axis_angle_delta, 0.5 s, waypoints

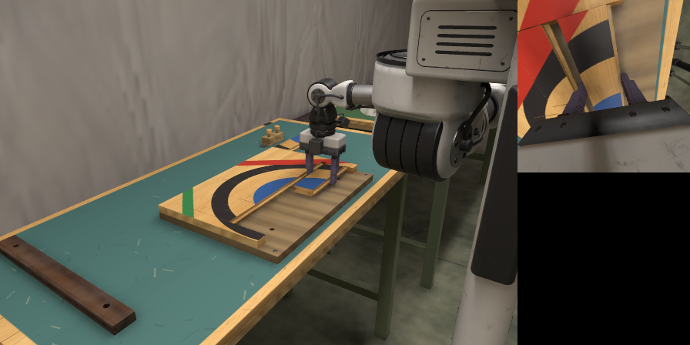R 576 -361 36, 0 -1 -100, -100 -1 0, 59. Base. Camera 92 566 488, 55 -74 -39, -81 -59 -3

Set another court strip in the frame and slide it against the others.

position: 0.0 -0.2 -0.3; rotation: 0.83 -0.19 -0.52 0.2; gripper: 6.9
